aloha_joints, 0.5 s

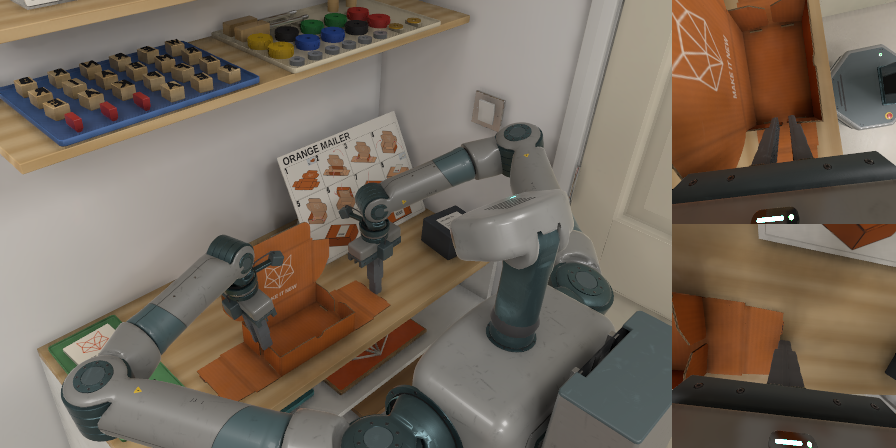R joints 104 47 -117 112 -89 76 -115, 558 -290 13, 0 -9 -100, -3 -100 9, 0. L joints 83 31 -81 107 89 -83 -16, 569 52 61, 1 -23 -97, -100 3 -1, 18. Torso joints 580. Base. Camera -249 641 1055, 59 -57 -57, -69 -72 2
[1.457, 0.535, -1.422, 1.875, 1.552, -1.455, -0.277, 0.14, 1.816, 0.820, -2.037, 1.949, -1.559, 1.328, -2.015, 0.00, 0.580, 0.000, 0.000, 0.000]

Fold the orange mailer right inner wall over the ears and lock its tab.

[1.439, 0.531, -1.437, 1.866, 1.542, -1.450, -0.286, 0.18, 1.839, 0.835, -2.003, 1.949, -1.507, 1.333, -2.039, 0.00, 0.579, 0.000, 0.000, 0.000]
